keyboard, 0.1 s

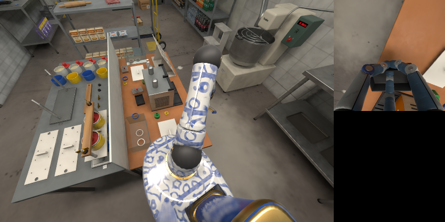R 258 776 480, 3 100 -5, -98 2 -17, 0, tips 0 -5 146, 6 4 146, -8 6 146. Base. Camera 878, 0 84 55, 100 0 0

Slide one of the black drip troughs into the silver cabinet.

> d5 w6 e3 j1 z21
